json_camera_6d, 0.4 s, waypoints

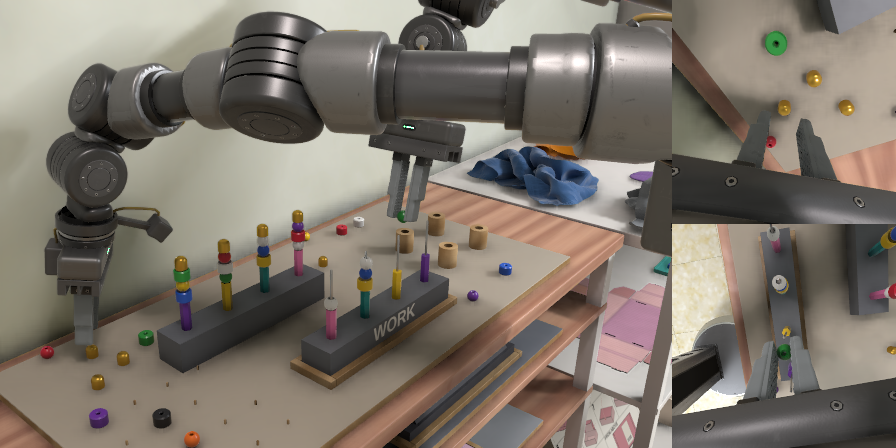R 87 -18 922, -17 97 16, -81 -23 54, 15. L -311 128 888, -13 92 37, 15 38 -91, 29. Base. Camera 521, 0 -92 -39
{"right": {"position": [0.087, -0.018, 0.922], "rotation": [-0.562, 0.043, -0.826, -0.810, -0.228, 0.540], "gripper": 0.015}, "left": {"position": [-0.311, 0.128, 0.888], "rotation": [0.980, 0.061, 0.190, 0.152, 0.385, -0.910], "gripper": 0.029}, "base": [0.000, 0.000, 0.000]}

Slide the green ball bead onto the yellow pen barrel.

{"right": {"position": [0.082, -0.012, 0.916], "rotation": [-0.566, 0.046, -0.823, -0.807, -0.232, 0.542], "gripper": 0.009}, "left": {"position": [-0.310, 0.139, 0.894], "rotation": [0.979, 0.070, 0.194, 0.152, 0.386, -0.910], "gripper": 0.029}, "base": [0.000, 0.000, 0.000]}
